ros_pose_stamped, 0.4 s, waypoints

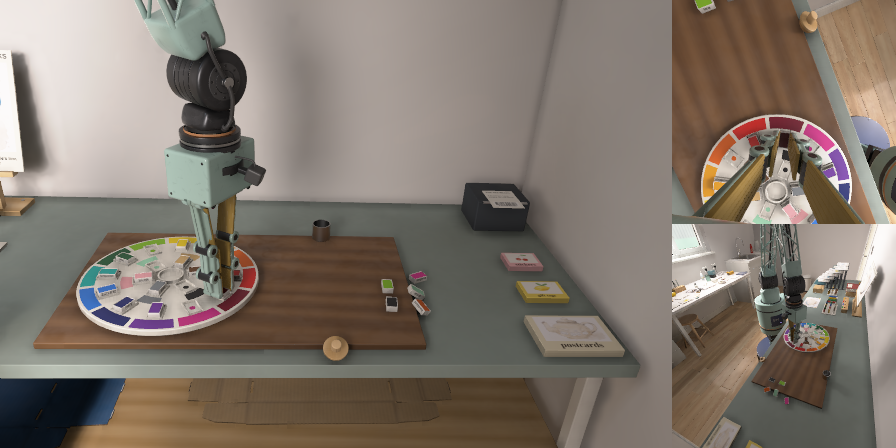R 595 -78 54, 0 -1 -100, -98 -18 0, 18. Base. Camera 68 -699 566, 72 53 -45, 61 -79 5
pose: {position: {x: 0.5952, y: -0.0784, z: 0.0539}, orientation: {x: 0.767, y: -0.641, z: 0.000, w: 0.003}}
gripper: {position: 0.0181}
base: {forward: 0.0000, left: 0.0000, turn_left: 0.000}

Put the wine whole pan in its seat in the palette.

pose: {position: {x: 0.5951, y: -0.0784, z: 0.0539}, orientation: {x: 0.767, y: -0.642, z: 0.000, w: 0.003}}
gripper: {position: 0.0284}
base: {forward: -0.0001, left: 0.0002, turn_left: 0.000}
